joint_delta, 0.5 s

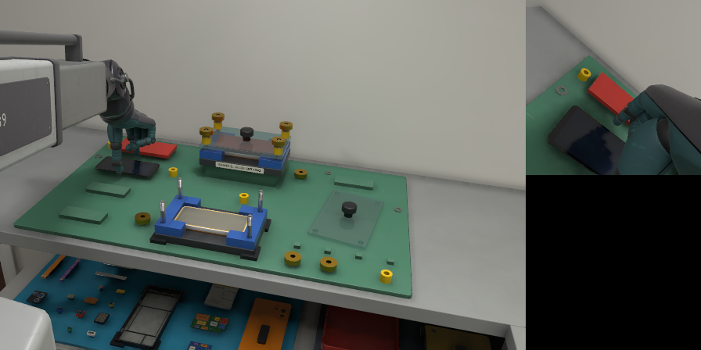R joints 2 75 205 -12 -40 20, 822 -40 37, 0 0 -100, 97 -26 0, 41, tips 15 6 122, 15 89 122, 6 36 87, -8 31 79, -18 32 70. Torso joints 710. Base. Camera -166 -246 536, 88 -7 -47, -5 -100 5

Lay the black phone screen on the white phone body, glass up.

R498489503496511507498t500502500i500497501r500500499l500500501
